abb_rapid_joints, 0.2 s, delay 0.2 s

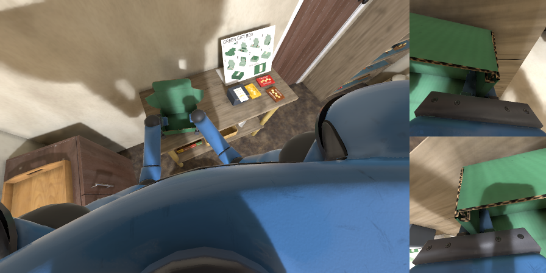R joints -20 5 92 -14 -71 30, 550 -96 847, 49 -7 -87, 14 99 -1, 13. L joints -11 7 90 -1 -67 3, 580 127 846, 49 -7 -87, 13 99 -1, 13. Torso joints 734. Base. Head -16 67. Camera 86 -11 1635, 37 -11 -92, -28 -96 0
T_ROB_R: MoveAbsJ [-20.1,4.5,92.5,-14.4,-71.1,29.8], vmax, fine, tool0;
T_ROB_R: g_MoveTo 13.1;
T_ROB_L: MoveAbsJ [-10.9,6.7,89.8,-1.5,-67.2,3.5], vmax, fine, tool0;
T_ROB_L: g_MoveTo 13.1;
Set_torso [733.6];
Set_base [0.0,0.0,0.0];
Set_head [-16.0,67.0];

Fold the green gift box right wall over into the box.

T_ROB_R: MoveAbsJ [-20.0,4.5,92.4,-14.2,-70.9,29.7], vmax, fine, tool0;
T_ROB_R: g_MoveTo 3.8;
T_ROB_L: MoveAbsJ [-11.1,6.8,89.6,-1.7,-66.9,4.1], vmax, fine, tool0;
T_ROB_L: g_MoveTo 0.0;
Set_base [8.5,-67.8,3.5];
